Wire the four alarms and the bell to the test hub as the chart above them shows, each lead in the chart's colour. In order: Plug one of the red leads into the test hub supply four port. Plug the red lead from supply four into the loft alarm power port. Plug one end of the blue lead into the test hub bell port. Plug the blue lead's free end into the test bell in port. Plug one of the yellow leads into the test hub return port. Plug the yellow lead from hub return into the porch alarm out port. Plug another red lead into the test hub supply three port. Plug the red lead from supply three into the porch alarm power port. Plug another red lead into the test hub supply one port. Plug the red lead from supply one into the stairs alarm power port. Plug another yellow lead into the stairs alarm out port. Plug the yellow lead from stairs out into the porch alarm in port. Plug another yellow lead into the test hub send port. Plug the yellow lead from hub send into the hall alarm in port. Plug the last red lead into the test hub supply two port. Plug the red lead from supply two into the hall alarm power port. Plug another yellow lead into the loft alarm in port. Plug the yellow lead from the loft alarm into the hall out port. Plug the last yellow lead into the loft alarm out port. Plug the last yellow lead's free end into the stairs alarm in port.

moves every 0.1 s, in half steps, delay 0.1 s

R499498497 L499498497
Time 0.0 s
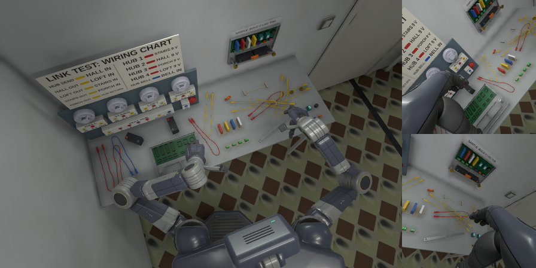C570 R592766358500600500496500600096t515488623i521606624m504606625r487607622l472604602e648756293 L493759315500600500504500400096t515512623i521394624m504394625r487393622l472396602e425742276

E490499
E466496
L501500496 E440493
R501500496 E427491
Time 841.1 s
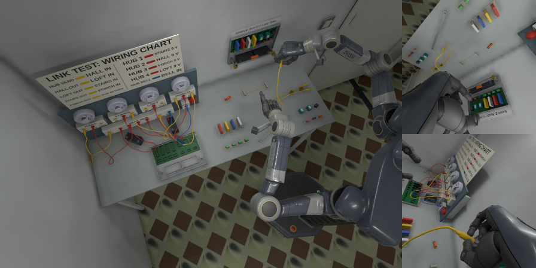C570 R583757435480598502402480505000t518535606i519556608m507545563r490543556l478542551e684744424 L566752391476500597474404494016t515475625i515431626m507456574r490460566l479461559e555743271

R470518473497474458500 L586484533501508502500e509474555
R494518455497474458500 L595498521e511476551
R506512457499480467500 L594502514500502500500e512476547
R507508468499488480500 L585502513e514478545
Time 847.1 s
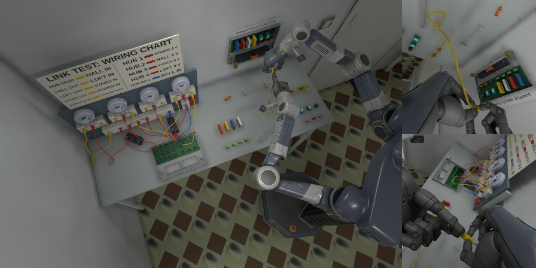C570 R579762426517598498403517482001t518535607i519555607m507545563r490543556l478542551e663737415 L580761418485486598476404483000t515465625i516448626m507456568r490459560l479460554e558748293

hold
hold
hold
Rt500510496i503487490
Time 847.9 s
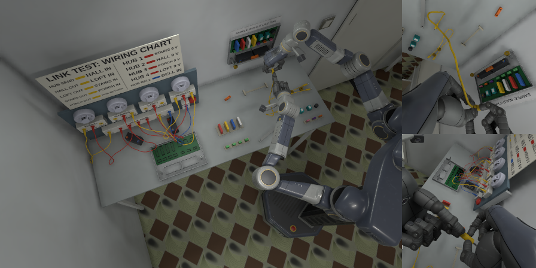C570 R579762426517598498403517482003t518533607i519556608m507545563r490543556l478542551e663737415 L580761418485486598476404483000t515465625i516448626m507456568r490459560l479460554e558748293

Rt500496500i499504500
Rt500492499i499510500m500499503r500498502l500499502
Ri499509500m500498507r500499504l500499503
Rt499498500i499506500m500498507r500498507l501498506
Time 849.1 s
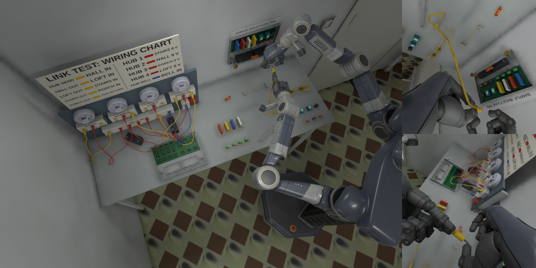C570 R578756431517598498403517483013t517527607i517567608m507543574r490541565l479540558e659733411 L581761417485486598476404483000t514465625i517449626m507456568r490459560l479460554e558748292

R533516527504518502500l500499501 L531498475
R549550525504526502500e576534549 L546498465
R557572523503530503500e595544549 L545498466
R561582520501532504500e593550540 L523500481
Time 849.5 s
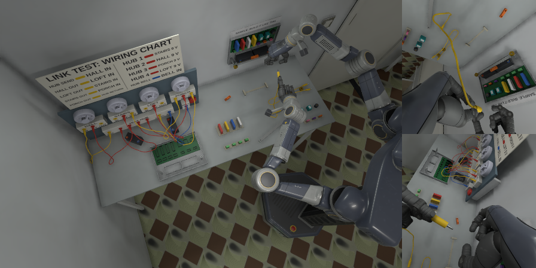C570 R585763436516599498401516498013t517527607i517567608m507543574r490540566l478539559e669736418 L588760412485486598476404483000t514465625i517449626m507456568r490459560l479460554e558747290

R559586519503532503500e588552529 L495500504
R559586519504532505500e582548521 L465500526
R558586520504534505500e580544512 L454500535
R558586520503534503500e576540505 L465500526
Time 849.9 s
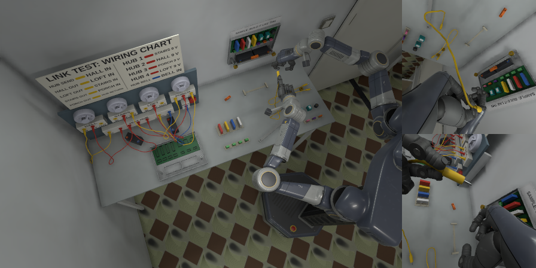C570 R600785442511599496404512526013t517527607i517567608m507543574r490540566l478539559e694749425 L583761416485486598476404483000t514465625i517449626m507456568r490459560l479460554e558748292

R556586511503532503500e565540501 L482498512
R548588499504534505500e556538498 L494498502
R538592487505536503500
R525594474504538502500
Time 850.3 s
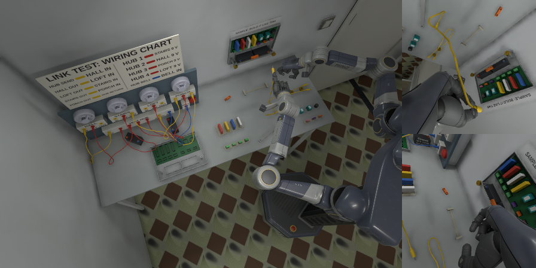C570 R611805443508600497414508551013t517527607i517567608m507543574r490540566l478539559e708758425 L581761418485486598476404483000t514465625i517449626m507456568r490459560l479460554e558748293

R516596463504538505500
R514598460504538505500e501548494
R514598460504538505500e492550494
R515598459505538503500 L502498496
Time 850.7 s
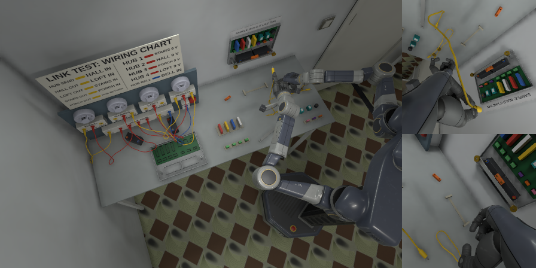C570 R614827435503600497432504573013t517527607i517567608m507543574r490540566l479539559e709768423 L580761418485486598476404483000t514465625i517449626m507456568r490459560l479460554e558748293

R515596459505536503500
R513592466504532505500e480568482
R511588473503526503500e482560481
R507580484503516500500e483550483
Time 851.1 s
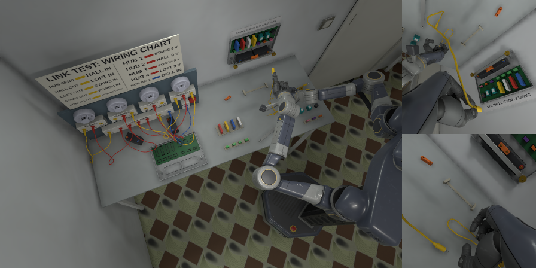C570 R616846429500600499450501587013t517527607i517567608m507543574r490540566l479539559e707780421 L581761418485486598476404483000t514465625i517449626m507456568r490459560l479460554e558748293

R502564490502508499500e486536486
R502542496e492522491
R503522497e496510495
R502508499
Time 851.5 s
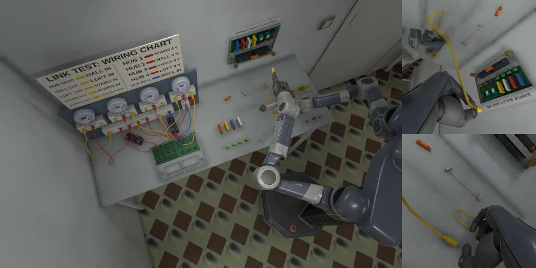C570 R617859427501600500455500589013t517527607i517567608m507543574r490540566l479539559e705789417 L580761418485486598476404483000t514465625i517449626m507456568r490459560l479460554e558748293

R500500497
hold
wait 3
R499496498
hold
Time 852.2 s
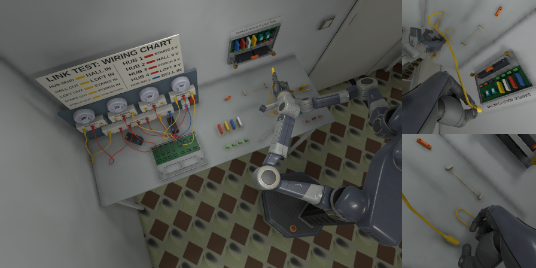C570 R617859427501600500455500589013t517527607i517567608m507543574r490540566l479539559e705789417 L581761418485486598476404483000t514465625i517449626m507456568r490459560l479460554e558748293

hold
hold
R497506497501498502500
R495516494501496502500
R492530491500494500500
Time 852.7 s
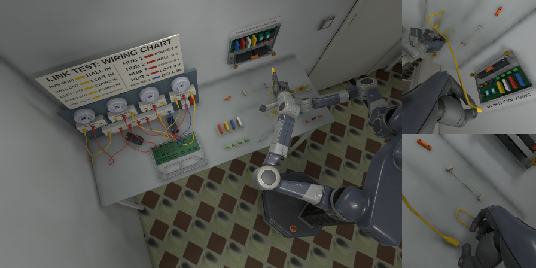C570 R616860427500600500454500589013t517527607i517567608m507543574r490540566l479539559e704790417 L581761418485486598476404483000t514465625i517449626m507456568r490459560l479460554e558748293

R492538491500492500500
R494538492
R498532494500496503500e491512495
R500522497
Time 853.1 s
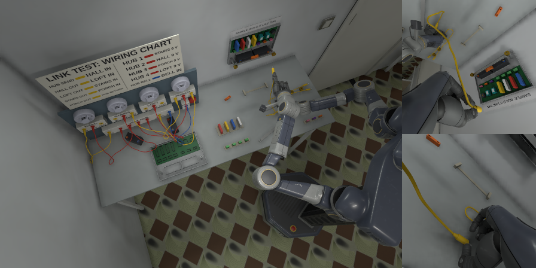C570 R614868426500600500450500587013t517527607i517567608m507543574r490540566l479539559e703793415 L581761418485486598476404483000t514465625i517449626m507456568r490459560l479460554e558748293

R502514499500500500500
hold
R500500497
hold
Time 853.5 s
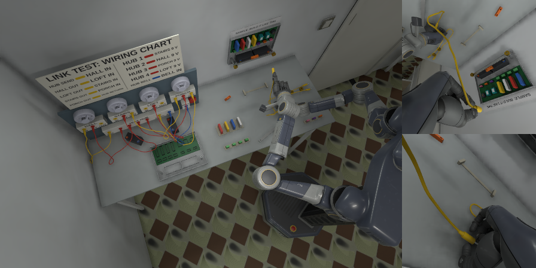C570 R615871426500600500450500586013t517527607i517567608m507543574r490540566l479539559e702794415 L581761418485486598476404483000t514465625i517449626m507456568r490459560l479460554e558748293

hold
Rt501505499i501495500
hold
Rt500504500i500495500
Rt500502500i500495500
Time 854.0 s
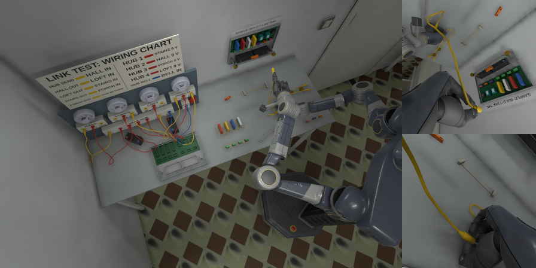C570 R615871426500600500450500586007t518531606i518563608m507543574r490540566l479539559e702794415 L581761418485486598476404483000t514465625i517449626m507456568r490459560l479460554e558748293

Ri500495500
Rt500502500i501495500
Rt500503500i501495500
Rt500504500i501495500
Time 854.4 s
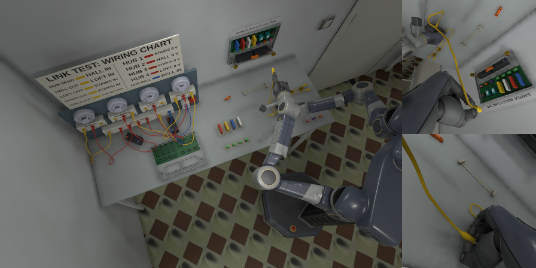C570 R615871426500600500450500586002t517533607i519557608m507543574r490540566l479539559e702794415 L581761418485486598476404483000t514465625i517449626m507456568r490459560l479460554e558748293

Rt500502498i500498498
Rt501506496i501494495m500500498r500500498l500501498
Rt502511493i502489492m500500497r500500497l501500497
Rt501512494m500500497l501501497
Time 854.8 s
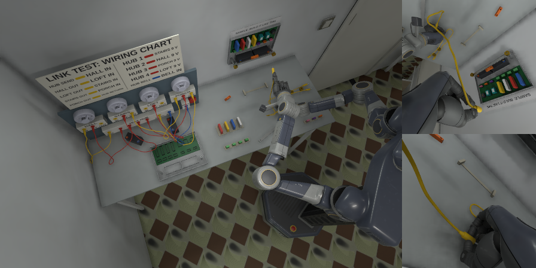C570 R615871426500600500450500586000t518535605i519556607m507543572r490540564l479539558e702794415 L581761418485486598476404483000t514465625i517449626m507456568r490459560l479460554e558748293

Rt501512495i502488494m500500497r500500497l501501498
Rt501512495m500500497r500500497l501500498
Rm500500497l500500498
Rm500500497r500500497l500500498
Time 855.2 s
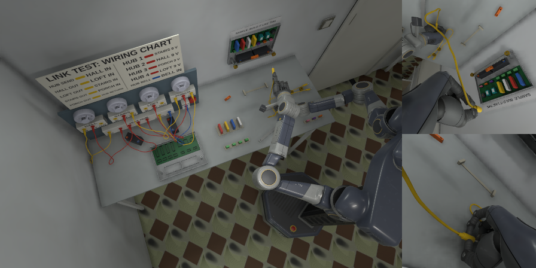C570 R615871426500600500450500586000t517535605i523555608m507543569r490540561l479540555e703794415 L581761418485486598476404483000t514465625i517449626m507456568r490459560l479460554e558748293

R500496497 L499504496
R500492497t503512494i498488493m500500497r500501497l500501498 L498514494
R500482497 L496528493
R497466497 L493544488
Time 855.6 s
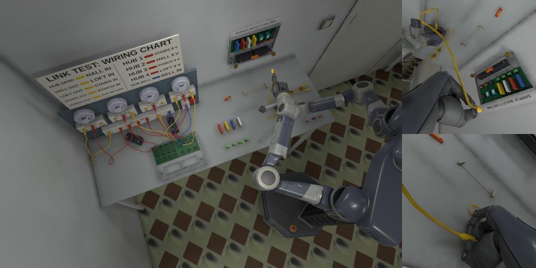C570 R614869426500600500450500586000t517535606i520556608m507543565r490541558l479541553e703793415 L580764417485486598476404483000t514465625i517449626m507456568r490459560l479460554e558750292

R496448495t503512494i501488492m500501498r499501498l500501498 L492558484
R492432494e496470517 L492564484e496534485
R490420490e491462520 L490562482
R488410489t503512494m500501499r500502499e488458520 L488560482
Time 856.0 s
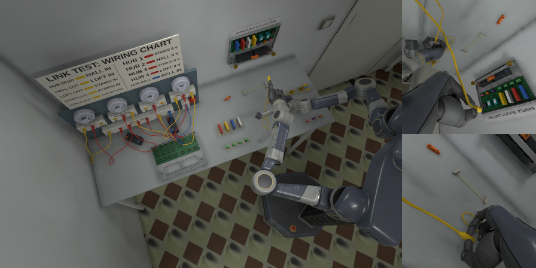C570 R613855425500600500450500586000t518535606i520556608m507544563r490541556l478542551e703787418 L578778415485486598476404483000t514465625i517449626m507456568r490459560l479460554e557758288

R488402489e487458519 L479552471497496500500
R488398489e484456518 L465536451497490500500
R488398489e483454517 L451520434496486498500
R488396489e479452515 L441508422496482498500
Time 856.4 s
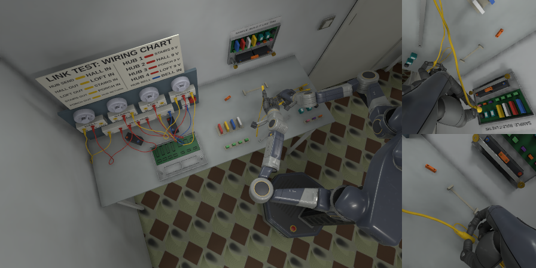C570 R610836423500600500450500586000t518535606i520556608m507545563r490543556l478542551e701780421 L571786407480488597477404483000t514465625i517449626m507456568r490459560l479460554e556763282

R487398487e477452513 L434502417494480499500
R486400486500498500500e472454510 L434502417493480498500
R475410482499488498500e468454508 L433502418495480497500
R460426473499474496500e457458504 L434502420495480497500t501490498i501507498
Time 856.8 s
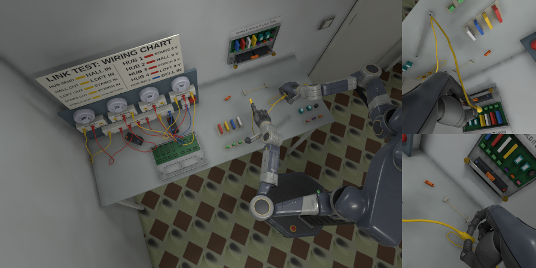C570 R606812420500600500446500584000t518535606i520556608m507545563r490543556l478542551e695767425 L554787387464493593478404484000t514465625i517449626m507456568r490459560l479460554e555762261

R443444462498462494500e449466501 L436502418493480498500t501491498
R428458450496450493500e441472497 L434502417494480499500i501506498
R420466447495442491500e434482492 L434502420496480498500
R417468444494438492500e430482487 L437502423496480498500
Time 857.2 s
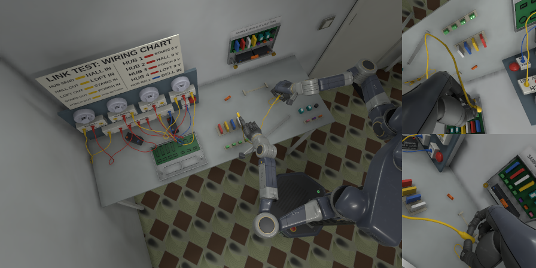C570 R593802411506600499424505564000t518535606i520556608m507545563r490543556l478542551e686761425 L540788371452497587478404485000t514465625i516448626m507456568r490459560l479460554e557760249

R417468444495438494500 L450500435494484499500
R419468445495440494500 L466500455496488498500
R423470447496442493500 L481498477
R427472449496444493500
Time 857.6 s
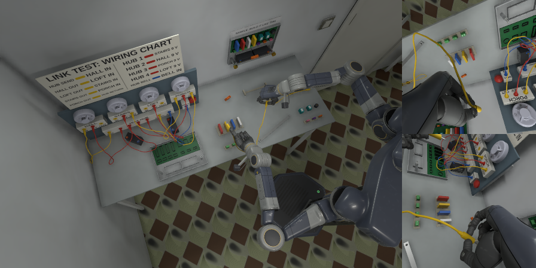C570 R573795398514599499403514517000t518535606i520556608m507545563r490543556l478542551e664757418 L529789358442500582478403485000t514464625i516447626m507456568r490459560l479460554e561758238

R439476457496452495500 L502498499
R460482471499468498500e450490471
R482490484500482500500e473492483
Re489498493
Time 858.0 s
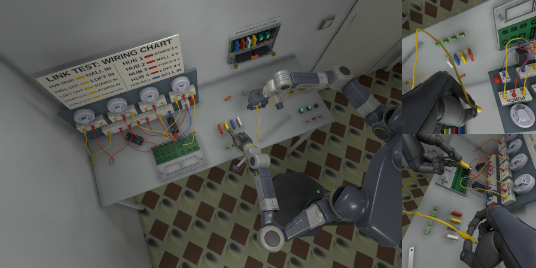C570 R562791391517598502402518491000t518535606i520556608m507545563r490543556l478542551e653755412 L529789358442500582478403485000t514464625i516447626m507456568r490459560l479460554e561757238

hold
R504498502
hold
hold
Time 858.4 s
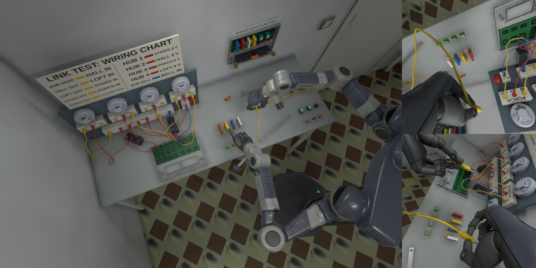C570 R562791391517599502402517490000t518535606i520556608m507545563r490543556l478542551e653755411 L529789358442500582479403485000t514464625i516447626m507456568r490459560l479460554e561757238

hold
R506500501
L506498501
hold
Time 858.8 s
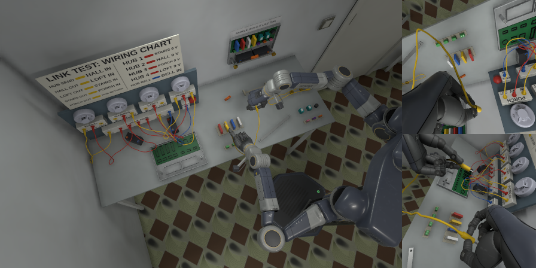C570 R562791391517599502402517491000t518535606i520556608m507545563r490543556l478542551e653755412 L529789358442500582479403485000t514464625i516447626m507456568r490459560l479460554e561757238

hold
L503498500
hold
B501503499
Rt503512494i501487491 B502508496
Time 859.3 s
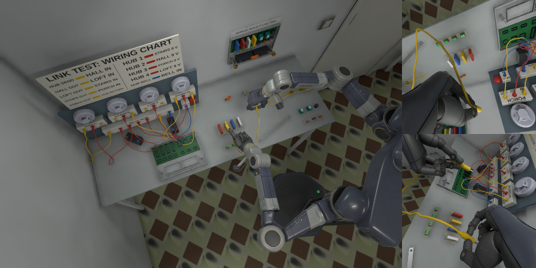C570 R562791391517599502402517491000t518535606i520556608m507545563r490543556l478542551e652755411 L529789358442500582479403485000t514464625i516447626m507456568r490459560l479460554e561757238

R502498499 B504515493
L497500497500498500500 B506521491
B508526488
Ri502488492 L499500496500500500500 B510532486
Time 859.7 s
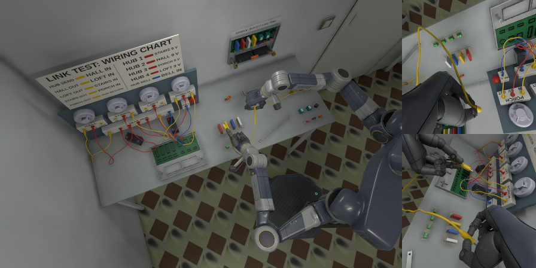C570 R559791390517599501402517493000t520535606i519555608m507545563r490543556l478542551e650755409 L525789358444500583479403486000t514464625i516447626m507456568r490459560l479460554e555757237

B511537483
L500500497 B512541481
B514546479
B516550477
